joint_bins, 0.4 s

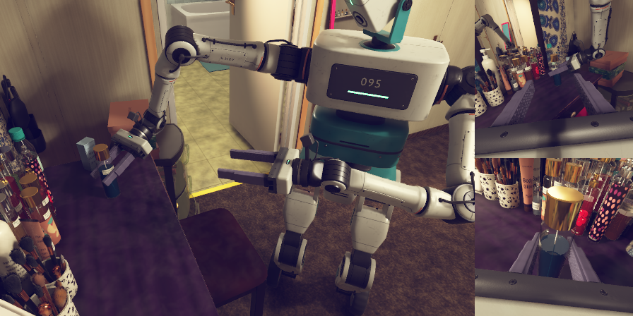R joints 117 54 139 88 -55 -70 27, 413 -699 87, 89 -23 -39, -25 -97 -1, 48. L joints 53 5 -73 94 -100 22 -26, 381 -292 232, 2 -99 -12, -100 -2 0, 77. Torso joints 327. Camera 1011 -43 739, -76 -27 -59, -35 94 2

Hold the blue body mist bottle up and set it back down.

126 130 131 126 128 129 126 173 128 128 128 127 128 128 128 153 128
